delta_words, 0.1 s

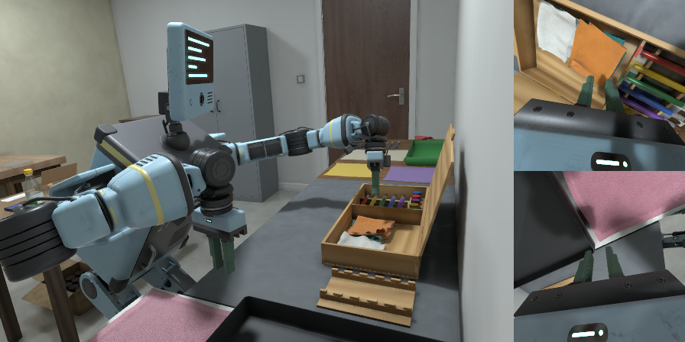R -102 360 652, 0 100 0, -75 0 66, 24. L 342 373 1059, -10 94 -32, 32 34 88, 21. Base. Camera 495, -2 25 97, 100 9 0

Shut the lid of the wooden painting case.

R right 0 L right 2 up 15 near 2 tipaway 3 ccw 4 tipright 2 B500500500
